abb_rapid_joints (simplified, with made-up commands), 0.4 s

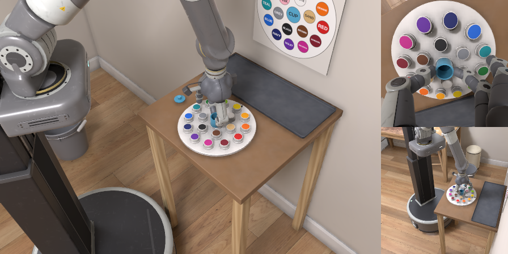R joints 11 45 17 118 -38 24 -69, 515 35 854, 0 2 -100, -7 100 2, 32, tips 0 -29 175, 30 94 176, 0 27 177, -30 94 176. Torso joints 853. Base. Camera 312 -786 1687, 10 69 -72, 98 -21 -7
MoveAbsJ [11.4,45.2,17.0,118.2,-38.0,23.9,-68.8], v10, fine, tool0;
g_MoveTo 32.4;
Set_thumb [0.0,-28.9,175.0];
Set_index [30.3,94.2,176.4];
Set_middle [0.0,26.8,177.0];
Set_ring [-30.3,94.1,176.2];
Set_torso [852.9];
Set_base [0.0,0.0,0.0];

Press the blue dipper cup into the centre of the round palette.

MoveAbsJ [11.4,45.0,17.1,118.3,-38.0,24.1,-68.9], v10, fine, tool0;
g_MoveTo 38.8;
Set_thumb [0.0,-33.5,175.4];
Set_index [30.3,95.1,176.3];
Set_middle [0.0,30.6,177.7];
Set_ring [-30.3,94.3,176.1];
Set_base [0.1,0.0,0.0];
